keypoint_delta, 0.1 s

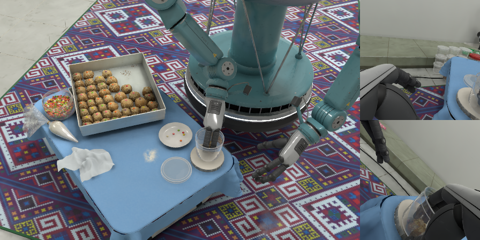R 107 826 700, -5 98 -21, -26 -21 -94, 31, tips 15 23 125, 21 68 125, 4 70 125. L 235 814 634, -73 66 18, 24 0 97, 95, tips 15 8 124, 21 -102 125, 4 -102 126. Camera 851, 1 72 70, 100 -2 0

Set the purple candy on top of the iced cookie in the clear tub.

R500499500496498486504504514t500504500i500498500m500498500 L500500500499500496501500504t500500501i500500500m500501500
